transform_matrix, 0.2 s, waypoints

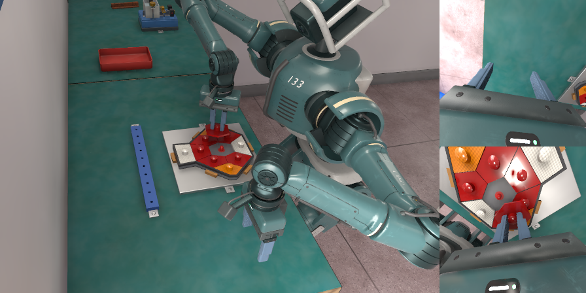R 286 -43 79, -1 -1 -100, 90 -44 0, 18. L 330 386 110, 0 0 -100, 2 -100 0, 80. Base. Camera 588 813 762, -26 -72 -64, -96 28 8
right matrix: 0.445 0.896 -0.009 0.286 0.896 -0.445 -0.010 -0.043 -0.013 -0.003 -1.000 0.079; gripper: 0.018
left matrix: 1.000 0.018 -0.001 0.330 0.018 -1.000 0.003 0.386 -0.001 -0.003 -1.000 0.110; gripper: 0.080
base: 0.000 0.000 0.000

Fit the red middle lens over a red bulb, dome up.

right matrix: 0.340 0.940 -0.015 0.283 0.940 -0.341 -0.006 -0.005 -0.010 -0.012 -1.000 0.073; gripper: 0.000
left matrix: 1.000 0.018 -0.002 0.330 0.018 -1.000 0.001 0.387 -0.002 -0.001 -1.000 0.110
